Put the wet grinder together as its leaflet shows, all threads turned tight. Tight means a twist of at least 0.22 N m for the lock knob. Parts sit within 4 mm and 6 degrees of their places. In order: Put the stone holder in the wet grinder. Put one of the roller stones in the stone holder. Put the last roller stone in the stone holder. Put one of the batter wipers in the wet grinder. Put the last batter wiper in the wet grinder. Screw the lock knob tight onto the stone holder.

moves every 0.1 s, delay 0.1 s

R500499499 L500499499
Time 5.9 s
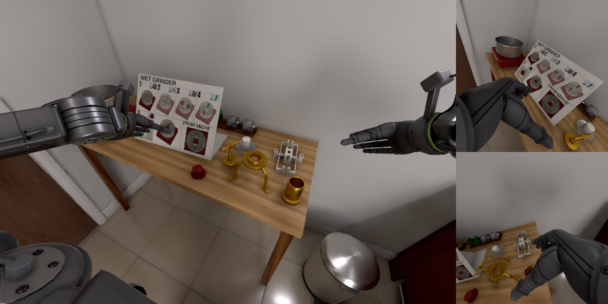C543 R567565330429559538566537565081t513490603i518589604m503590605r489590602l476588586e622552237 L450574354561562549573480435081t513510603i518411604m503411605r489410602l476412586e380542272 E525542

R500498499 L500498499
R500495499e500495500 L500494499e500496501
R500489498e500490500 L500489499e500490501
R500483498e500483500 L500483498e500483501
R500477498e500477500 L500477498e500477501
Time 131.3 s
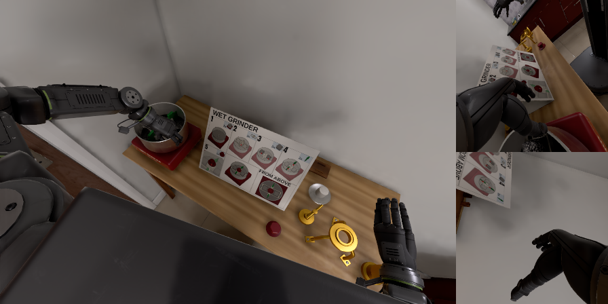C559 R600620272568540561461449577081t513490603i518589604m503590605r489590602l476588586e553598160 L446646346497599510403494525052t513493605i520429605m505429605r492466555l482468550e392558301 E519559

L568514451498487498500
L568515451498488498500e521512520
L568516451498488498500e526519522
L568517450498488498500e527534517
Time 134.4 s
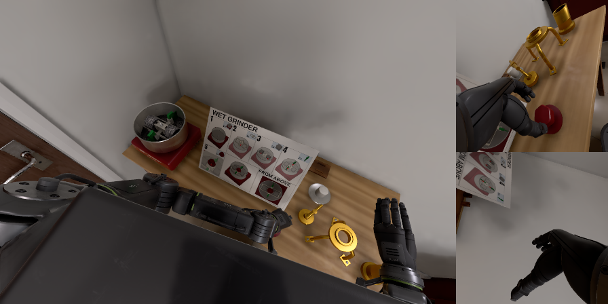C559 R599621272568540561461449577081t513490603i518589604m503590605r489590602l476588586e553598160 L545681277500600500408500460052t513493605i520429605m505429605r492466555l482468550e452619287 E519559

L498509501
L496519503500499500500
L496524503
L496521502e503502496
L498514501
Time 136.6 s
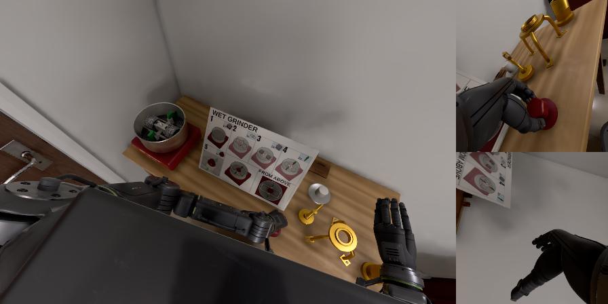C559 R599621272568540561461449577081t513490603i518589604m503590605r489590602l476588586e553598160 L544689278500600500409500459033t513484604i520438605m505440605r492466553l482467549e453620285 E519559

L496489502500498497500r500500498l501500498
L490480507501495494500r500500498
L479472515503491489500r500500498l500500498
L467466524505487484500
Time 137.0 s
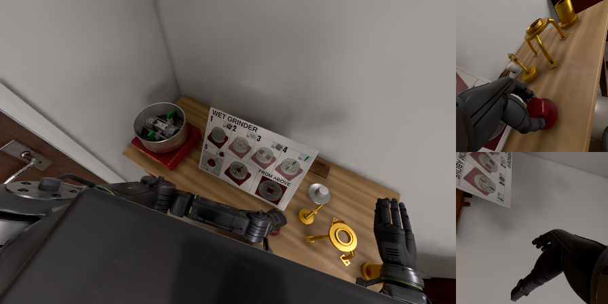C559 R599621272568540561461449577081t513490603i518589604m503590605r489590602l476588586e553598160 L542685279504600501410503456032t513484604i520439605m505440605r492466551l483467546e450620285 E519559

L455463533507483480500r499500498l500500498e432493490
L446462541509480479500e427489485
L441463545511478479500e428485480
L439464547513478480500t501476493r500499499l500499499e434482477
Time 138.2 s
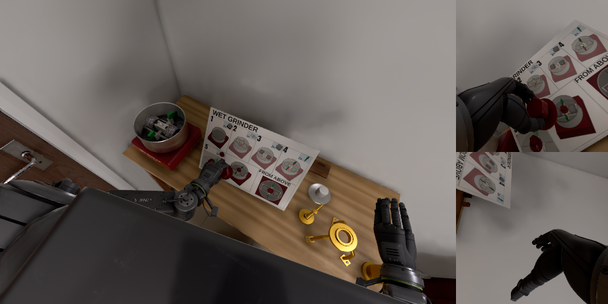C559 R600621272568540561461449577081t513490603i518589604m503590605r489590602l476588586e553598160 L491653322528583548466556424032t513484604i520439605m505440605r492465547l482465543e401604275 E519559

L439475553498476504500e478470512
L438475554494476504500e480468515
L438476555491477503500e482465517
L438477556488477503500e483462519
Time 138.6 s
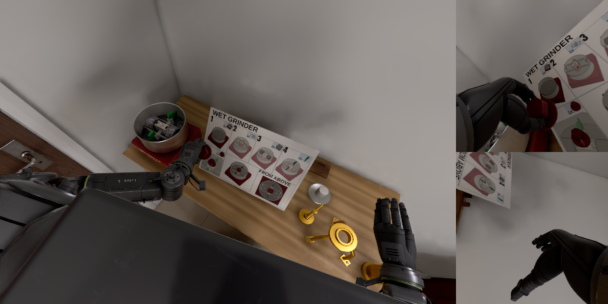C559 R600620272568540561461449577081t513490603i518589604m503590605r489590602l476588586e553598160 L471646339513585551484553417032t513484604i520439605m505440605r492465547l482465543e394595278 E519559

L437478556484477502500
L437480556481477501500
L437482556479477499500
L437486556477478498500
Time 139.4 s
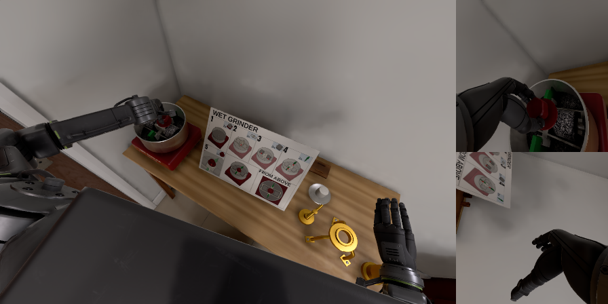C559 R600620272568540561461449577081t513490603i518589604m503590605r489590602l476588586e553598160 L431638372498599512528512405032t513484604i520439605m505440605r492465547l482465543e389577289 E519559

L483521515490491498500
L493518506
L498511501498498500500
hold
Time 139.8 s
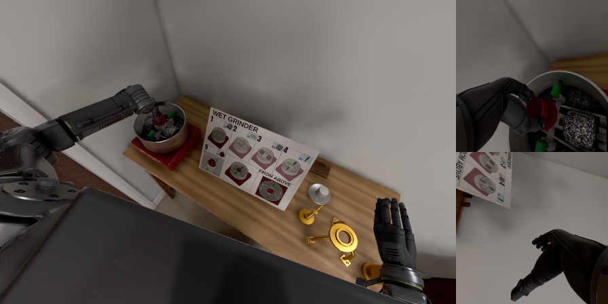C559 R600621272568540561461449577081t513490603i518589604m503590605r489590602l476588586e553598160 L425645377500600500537500407032t513484604i520439605m505440605r492465547l482465543e394581293 E519559

hold
hold
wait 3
L502498498
hold
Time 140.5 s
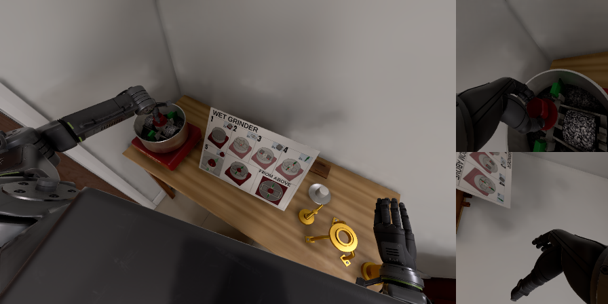C559 R600621272568540561461449577081t513490603i518589604m503590605r489590602l476588586e553598160 L425645377500600500538500407032t513484604i520439605m505440605r492465547l482465543e395582294 E519559

hold
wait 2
Re501504499 L499501498501500498500
L499503497501500497500
L499503497
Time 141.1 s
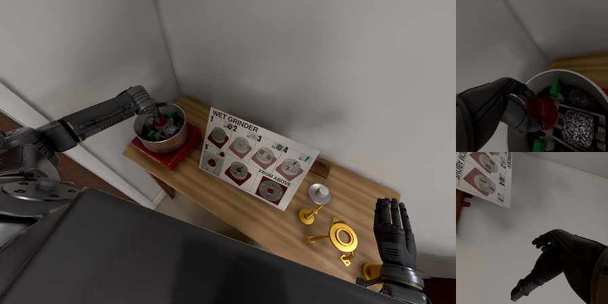C559 R600620272568540561461449577081t513490603i518589604m503590605r489590602l476588586e553598160 L425645377500600500538500407032t513484604i520439605m505440605r492465547l482465543e394581293 E519559

hold
hold
hold
L500502499
L499504499501499500500
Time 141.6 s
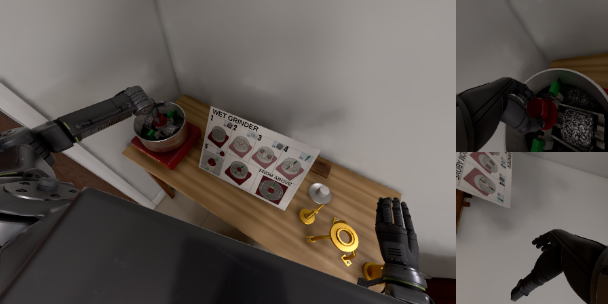C559 R600619272568540561461449577081t513490603i518589604m503590605r489590602l476588586e554598159 L425645377502600501538500407032t513484604i520439605m505440605r492465547l482465543e393581293 E519559

L500507499
L500508499
L500509499
L500509499500502500500
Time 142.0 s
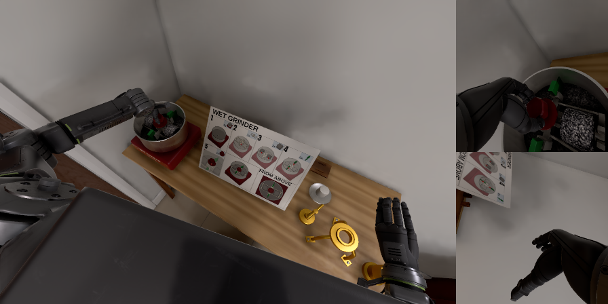C559 R600619272568540561461449577081t513490603i518589604m503590605r489590602l476588586e554598159 L425647377503600501539500408032t513484604i520439605m505440605r492465547l482465543e394582293 E519559

L501506499500511500500
L501503500500522500500
L501501499500535500500
L501501499500546500500
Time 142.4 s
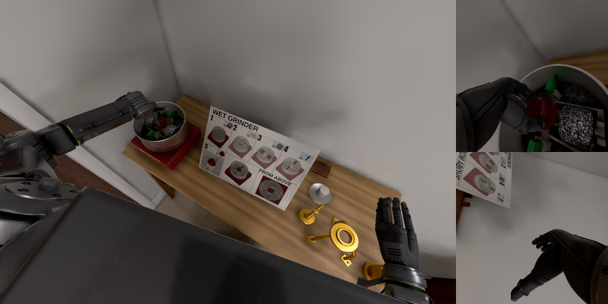C559 R600619272568540561461449577081t513490603i518589604m503590605r489590602l476588586e553598159 L425649377503600501530500405032t513484604i520439605m505440605r492465547l482465543e394582292 E519559

L501501499500551500500
L500501500500552500500
L500501500501552500500
L500501501501552500500
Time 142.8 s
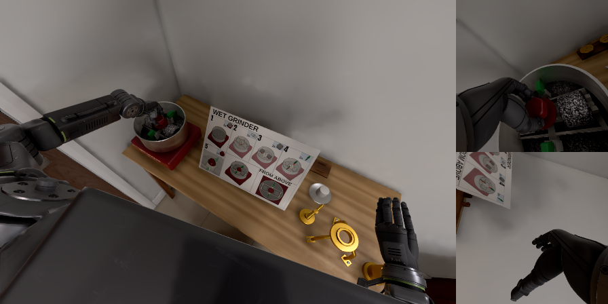C559 R600619272568540561461449577081t513490603i518589604m503590605r489590602l476588586e554598159 L425649377502600498479499402032t512483604i519438605m505439605r492465547l482465543e391576292 E519559

L501500501501549500500
L501500500501544499500
L502500500501533498500
hold
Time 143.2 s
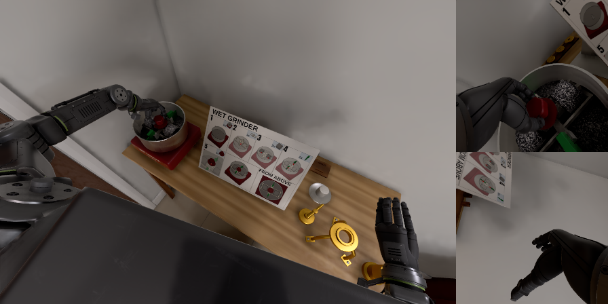C559 R600619272568540561461449577081t513490603i518589604m503590605r489590602l476588586e553598160 L425649378501600498432499426032t513483604i520438605m505440605r492465547l482465543e394579296 E519559

hold
hold
hold
hold
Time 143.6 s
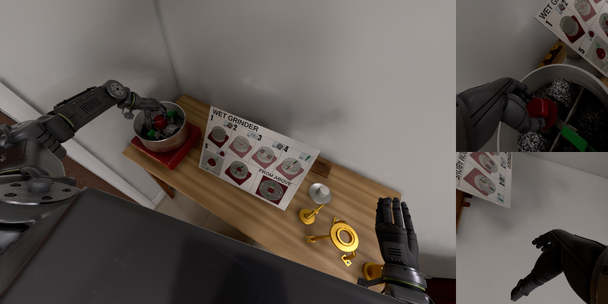C559 R600619272568540561461449577081t513490603i518589604m503590605r489590602l476588586e554598160 L425649378502600498421501439032t513484604i520438605m505440605r492465547l482465543e397581297 E519559

L503500499501501502500t500484497i499509498m500507498r500499500
L506499499502501503500t500496500i500502500m500502500r500499500
L509499502t500501500i500499500m500499500r500501500
L511499506i500498500m500498500r500501500
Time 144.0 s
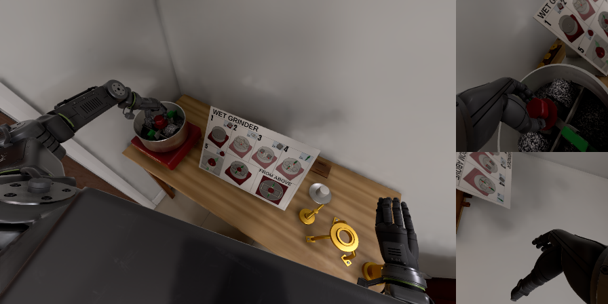C559 R600619272568540561461449577081t513490603i518589604m503590605r489590602l476588586e554598160 L426649378500600499421500439034t513486605i519439605m505440605r492464547l482465543e397581297 E519559

L510499512t501500499i500497500m500497500
L508499518t501498500i500496500m500496500
L509499521t500498500i500493500m500493500r500500502l500500501
L512499521t498498500i500490500m500489500r500502503l501502502
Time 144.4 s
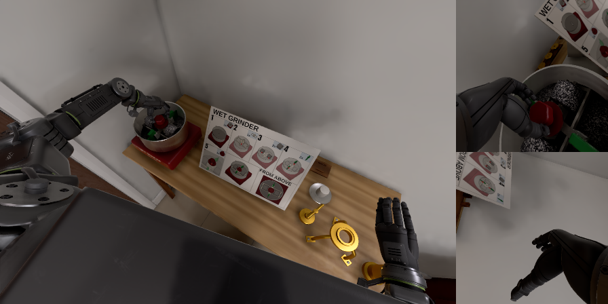C559 R600619272568540561461449577081t513490603i518589604m503590605r489590602l476588586e554598160 L428649382500600499420499439050t514498604i519435605m505437605r492465547l482465543e400582300 E519559

L518500516t499495500r500501505l500501504
L523500509t502493500l500501503
L524499499t506493501r500500502
L523499489t509493501m501499500r500500502l500500501
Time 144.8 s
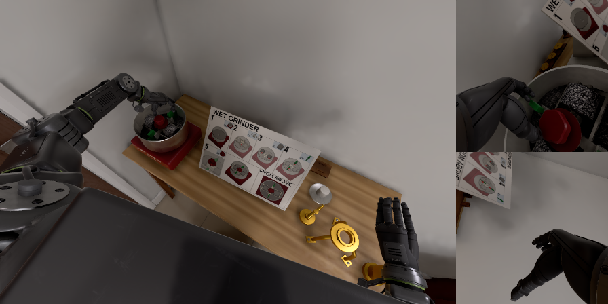C559 R600619272568540561461449577081t513490603i518589604m503590605r489590602l476588586e554598159 L432649386500600499420499440058t504497603i519426606m505427605r492466552l482467547e406583303 E519559

L515499481t513495501l500500501
L506500476t514500501r500500502l500500501
L495501477t513506501r500500502l501500503
L487501481t508511501
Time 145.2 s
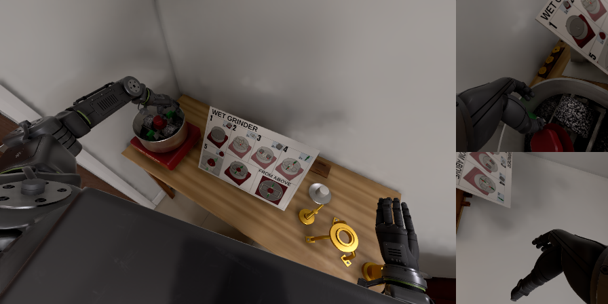C559 R599619272568540561461449577081t513490603i518589604m503590605r489590602l476588586e553598159 L436649382499600500420499440045t515484604i519426605m506426605r492466554l482467548e402583302 E519559

L481501489t503513500
L478501497t498513500
L480500506t496511500
L485500513t495508500
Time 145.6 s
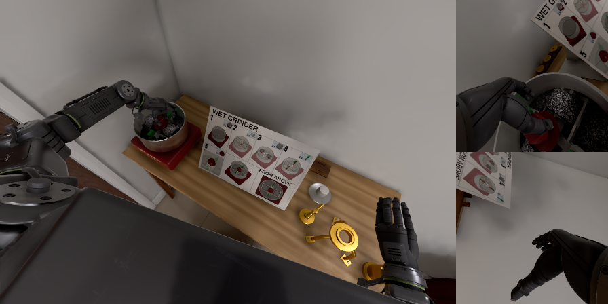C559 R600619272568540561461449577081t513490603i518589604m503590605r489590602l476588586e553598160 L431650379500600500420499439057t523495604i519426605m506426605r492466555l483467550e398582299 E519559

L493499519t493504500
L501499520t492499500
L510499518t491495500
L517499513t490491500
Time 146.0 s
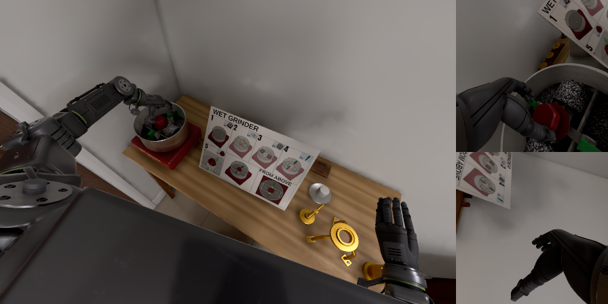C559 R600619272568540561461449577081t513490603i518589604m503590605r489590602l476588586e554598160 L429650384500600499420500439067t518506604i519426605m506426605r492466555l483467550e402583302 E519559

L523499506t493488500e507499507
L525499497t499489500
L521499487t506491501
L514499480t511494502
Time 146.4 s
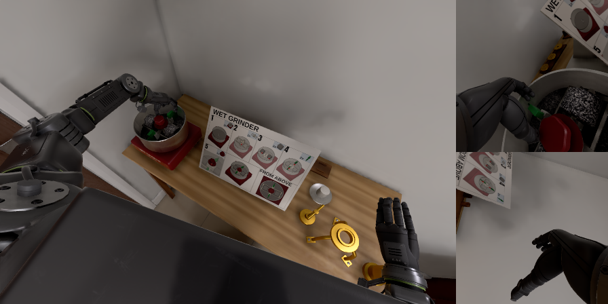C560 R600619272568540561461449577081t513490603i518589604m503590605r489590602l476588586e554598159 L434650385500600500420500440056t500495602i519426605m506426605r492466555l483467550e406583304 E519559

L503499476t513498502
L493500476t514504501
L484501482t512510501
L479502490t507515501
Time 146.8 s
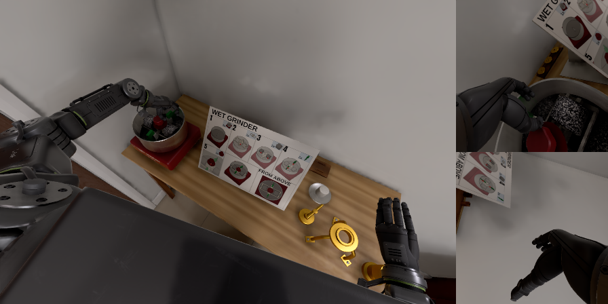C559 R599619272568540561461449577081t513490603i518589604m503590605r489590602l476588586e553598159 L435649380499600500420499440043t515481604i519426605m506426605r492466555l483467550e400582301 E519559

L477502500t501516500
L480501509t496515500
L486500516t495511499
L495499520t492506500
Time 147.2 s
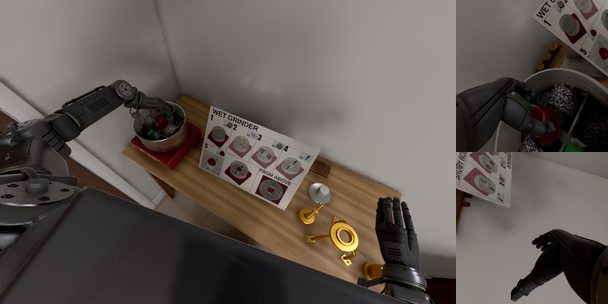C559 R600619272568540561461449577081t513490603i518589604m503590605r489590602l476588586e554598160 L429650380500600500421500439061t523499604i519426605m506426605r492466555l483467550e399581299 E519559

L504499520t492500500
L513499517t491496501
L520499510t490492501
L524499503t494489501
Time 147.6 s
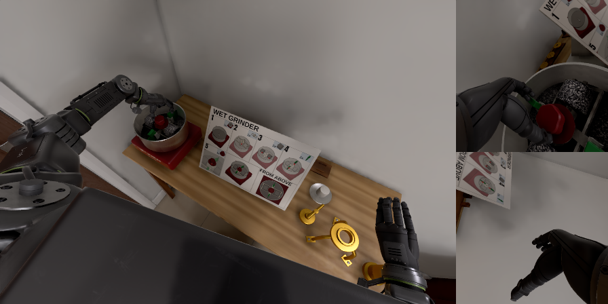C559 R600619272568540561461449577081t513490603i518589604m503590605r489590602l476588586e554598160 L430650385500600499420500440068t511506603i519426605m506426605r492466555l483467550e405583303 E519559

L524499493t500488501
L519499485t507488501
L510499478t514490502
L501500475t516497502
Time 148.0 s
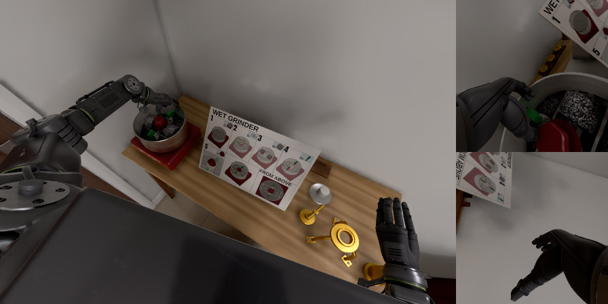C560 R600619272568540561461449577081t513490603i518589604m503590605r489590602l476588586e554598158 L436650384500600500420499440051t499489602i519426605m506426605r492466555l483467550e405583303 E519559

L490501477t516504502
L482502483t514512501
L478503493t508517501
L477502502t501519500
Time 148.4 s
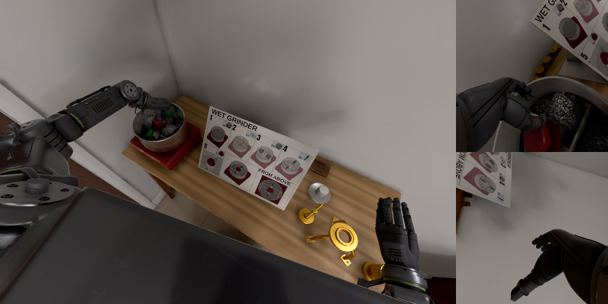C559 R599619272568540561461449577081t513490603i518589604m503590605r489590602l476588586e553598160 L433649379499600500420499440043t521481603i519426605m506426605r492466555l483467550e398582299 E519559

L483502505t497518500
Lt496513499
Lt493507500
Lt492501500
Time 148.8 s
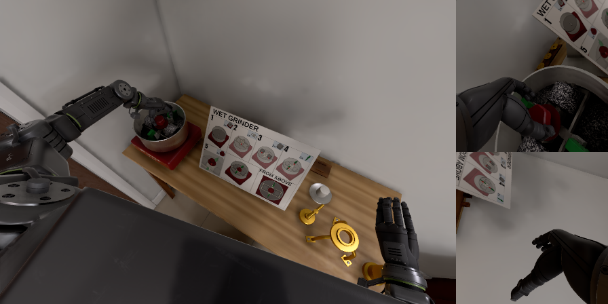C559 R600619272568540561461449577081t513490603i518589604m503590605r489590602l476588586e554598159 L429650379500600500420500439063t521502603i519426605m506426605r492466555l483467550e399582299 E519559

Lt493494501
Lt496492501
L498498498500491500500t498497501i500504500m500505500
L494497496500476500500e483486489
